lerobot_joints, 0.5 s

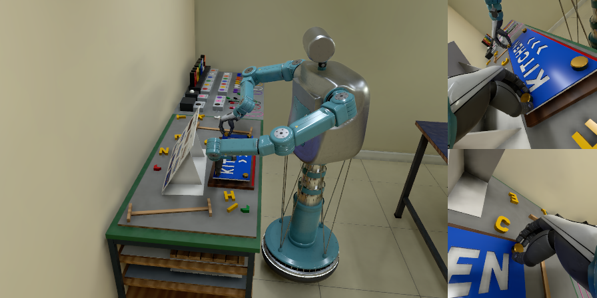R joints 70 49 -94 121 30 -99 121, 434 -259 901, 3 -1 -100, 71 -71 3, 23, tips 14 27 124, 24 65 125, 5 65 125. L joints 74 18 -77 44 111 -74 -87, 550 114 899, -1 -3 -100, 22 98 -4, 22, tips 17 -28 124, 24 -65 125, 6 -66 125. Torso joints 351. Base. Camera 811 1461 1820, -18 -85 -50, -98 20 2
{"right_j1.pos": 70.3, "right_j2.pos": 49.0, "right_j3.pos": -94.2, "right_j4.pos": 121.4, "right_j5.pos": 30.2, "right_j6.pos": -99.4, "right_j7.pos": 121.2, "right_grip.pos": 24, "right_thumb_x.pos": 14.0, "right_thumb_y.pos": 27.1, "right_thumb_z.pos": 124.1, "right_index_x.pos": 23.6, "right_index_y.pos": 64.8, "right_index_z.pos": 124.9, "right_middle_x.pos": 5.5, "right_middle_y.pos": 64.9, "right_middle_z.pos": 125.0, "left_j1.pos": 73.9, "left_j2.pos": 18.4, "left_j3.pos": -76.7, "left_j4.pos": 43.8, "left_j5.pos": 111.1, "left_j6.pos": -74.3, "left_j7.pos": -87.0, "left_grip.pos": 23, "left_thumb_x.pos": 16.6, "left_thumb_y.pos": -28.5, "left_thumb_z.pos": 124.0, "left_index_x.pos": 24.0, "left_index_y.pos": -65.4, "left_index_z.pos": 124.8, "left_middle_x.pos": 6.0, "left_middle_y.pos": -66.4, "left_middle_z.pos": 124.6, "t1.pos": 350.9, "forward.pos": 0.0, "left.pos": 0.0, "turn_left.pos": 0.0}

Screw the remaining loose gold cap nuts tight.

{"right_j1.pos": 74.9, "right_j2.pos": 64.5, "right_j3.pos": -101.5, "right_j4.pos": 125.6, "right_j5.pos": 23.5, "right_j6.pos": -61.8, "right_j7.pos": 84.4, "right_grip.pos": 36, "right_thumb_x.pos": 14.2, "right_thumb_y.pos": 22.0, "right_thumb_z.pos": 123.7, "right_index_x.pos": 23.6, "right_index_y.pos": 70.7, "right_index_z.pos": 124.9, "right_middle_x.pos": 5.5, "right_middle_y.pos": 71.0, "right_middle_z.pos": 124.9, "left_j1.pos": 73.0, "left_j2.pos": 34.5, "left_j3.pos": -84.9, "left_j4.pos": 78.0, "left_j5.pos": 90.0, "left_j6.pos": -42.8, "left_j7.pos": -26.5, "left_grip.pos": 34, "left_thumb_x.pos": 16.7, "left_thumb_y.pos": -23.8, "left_thumb_z.pos": 124.1, "left_index_x.pos": 24.1, "left_index_y.pos": -71.2, "left_index_z.pos": 124.9, "left_middle_x.pos": 6.0, "left_middle_y.pos": -70.2, "left_middle_z.pos": 124.6, "t1.pos": 351.7, "forward.pos": 0.0, "left.pos": -0.1, "turn_left.pos": 0.0}
